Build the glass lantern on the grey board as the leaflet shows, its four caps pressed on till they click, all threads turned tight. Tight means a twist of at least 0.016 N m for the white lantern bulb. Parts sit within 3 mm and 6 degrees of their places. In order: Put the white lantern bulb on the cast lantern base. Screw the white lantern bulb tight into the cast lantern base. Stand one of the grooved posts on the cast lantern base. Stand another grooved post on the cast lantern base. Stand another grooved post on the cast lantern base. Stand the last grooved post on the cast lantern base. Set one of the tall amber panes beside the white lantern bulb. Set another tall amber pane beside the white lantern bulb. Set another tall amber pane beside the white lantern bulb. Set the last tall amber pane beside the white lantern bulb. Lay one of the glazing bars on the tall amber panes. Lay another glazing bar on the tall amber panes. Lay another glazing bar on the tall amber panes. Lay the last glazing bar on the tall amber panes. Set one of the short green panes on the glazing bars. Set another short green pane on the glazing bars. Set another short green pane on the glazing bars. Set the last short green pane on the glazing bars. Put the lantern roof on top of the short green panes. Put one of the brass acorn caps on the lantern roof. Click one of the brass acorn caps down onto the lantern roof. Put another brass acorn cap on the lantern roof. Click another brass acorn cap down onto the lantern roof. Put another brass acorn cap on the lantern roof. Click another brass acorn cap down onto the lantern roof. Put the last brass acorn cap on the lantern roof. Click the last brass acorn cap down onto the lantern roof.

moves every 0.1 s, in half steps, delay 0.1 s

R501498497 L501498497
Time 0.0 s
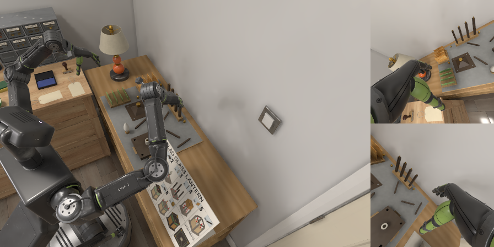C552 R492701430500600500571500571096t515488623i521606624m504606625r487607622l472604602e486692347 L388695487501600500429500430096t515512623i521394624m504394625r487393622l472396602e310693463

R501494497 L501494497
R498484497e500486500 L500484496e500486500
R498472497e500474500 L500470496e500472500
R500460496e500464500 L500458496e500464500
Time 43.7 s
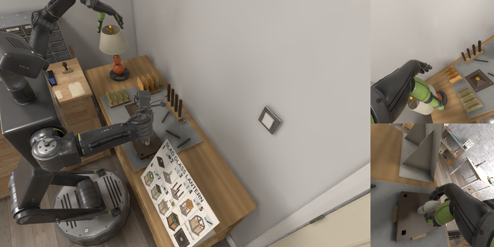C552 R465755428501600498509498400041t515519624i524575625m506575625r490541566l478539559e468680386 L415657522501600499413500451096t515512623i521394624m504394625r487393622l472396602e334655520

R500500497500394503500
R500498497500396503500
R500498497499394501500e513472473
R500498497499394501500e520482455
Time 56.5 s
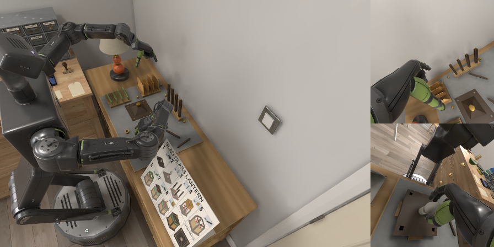C552 R465756427501600497403500477041t515519624i524575626m506575625r490541565l478539559e474687368 L460699512503600495413500451072t515512623i515395624m506456575r490460566l478461560e363666520

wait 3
R500482497 L517496497t500490502i500516502
R500462497 L538498496t500488502i500517502
R500432497 L569510493499502499500t500488501i500515501
R500406494 L595524493t500490500i500511500
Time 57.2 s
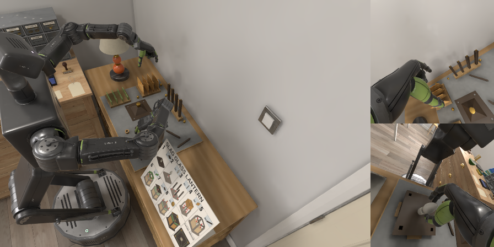C552 R465752427501600497403501477041t515519624i524575626m506575625r490541565l478539559e474685367 L464699512503600495413500451058t515504625i515408626m506456575r490460566l478461560e367666519

R504392493500506500500 L602544492499500499500t500491500i500511500e589512459
R509388492500512500500 L593564492499500499500t500490500i500511500
R517388483500524500500 L569580493t500490500i500511500
R526394477501538499500 L544588496500500497500t500491500i500512500
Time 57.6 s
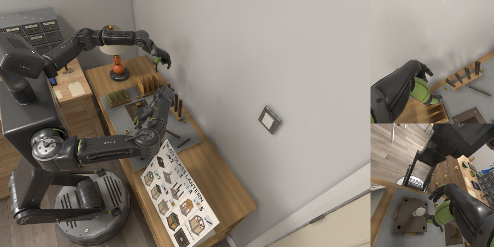C552 R466730426502600497402501482041t515519624i524575626m506575625r490541565l478539559e476674363 L485709511503600493412499452039t515492625i515421626m506456575r490460566l478461560e385669510

R538400470503556500500 L523574497t500491500i500506500
R550408465503570500500 L507548499t500491500i500505500
R560420458501580499500 L499524499t500490500
R564438454501586499500 Lt500497499i500508499m500500499r500500499
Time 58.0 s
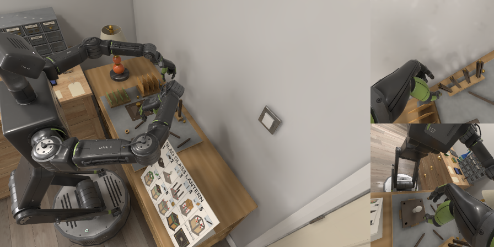C552 R473710421501600498401501515041t515519624i524575626m506575625r490541565l478539559e477664348 L492724511504600492412499452024t515483625i515431626m506456575r490460566l478461560e391677507

R565452455503590500500 Lt501487497i502516496m500500497r500500498l501500498
R565462455503592500500e481482415 L499498499t500497500i500500499m500501500r500499500l501500500
R565474455501592501500e476482422 Li499494501m500500501r500500501
R564482456501590501500 Lt499503501l500500501
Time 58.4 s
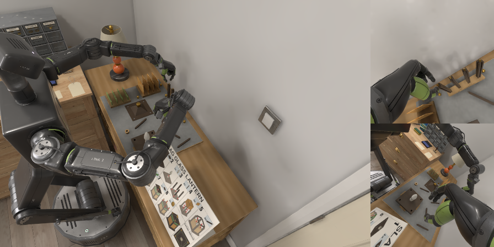C552 R490696410501600499439501580041t515519624i524575626m506575625r490541565l478539559e473659328 L492726511504600493412500452006t516470623i516442623m506456573r490460565l479461559e391678507

R562492458501588499500
R558498462501580499500
R541504473501558501500
R523510483500536500500
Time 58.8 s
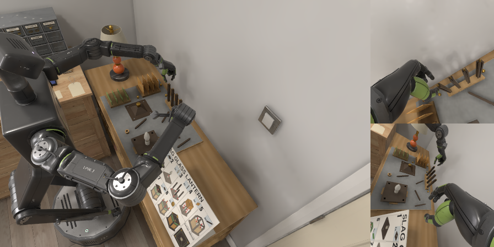C552 R505694401500600501501499600041t515519624i524575626m506575625r490541565l478539559e468658313 L492726510504600493412500452014t515473624i515433626m506456575r490460566l479461560e391678507

R510508493499518499500
R500500500
hold
hold
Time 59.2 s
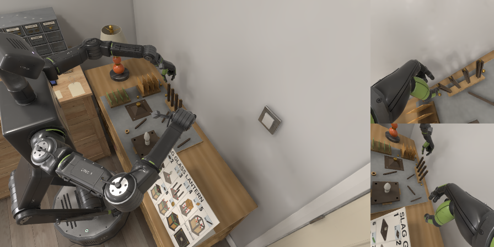C552 R508696399499600501518499598041t515519624i524575626m506575625r490541565l478539559e466658311 L492726511504600493412500452014t515473624i515433626m506456575r490460566l479461560e391678507

hold
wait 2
R496496501 L496498501
R494496503 L494498503
hold
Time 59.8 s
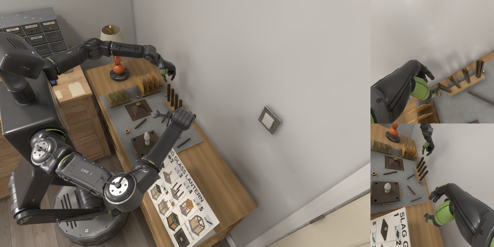C552 R508696399500600501518499598041t515519624i524575626m506575625r490541565l478539559e466658311 L492726511504600493412500452014t515473624i515433626m506456575r490460566l479461560e391678507

hold
hold
L497508500
L497520500499500499500
L496532499
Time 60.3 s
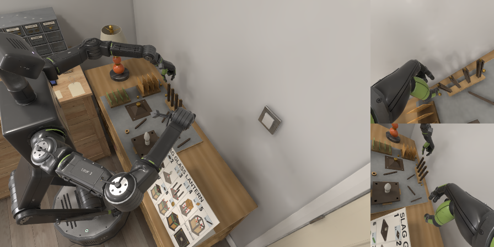C552 R508696399500600501518499598041t515519624i524575626m506575625r490541565l478539559e466658311 L492727511504600493412500452014t515473624i515433626m506456575r490460566l479461560e391678507

L497536500499498499500
L496540499e504514496
L497536500
L497528500
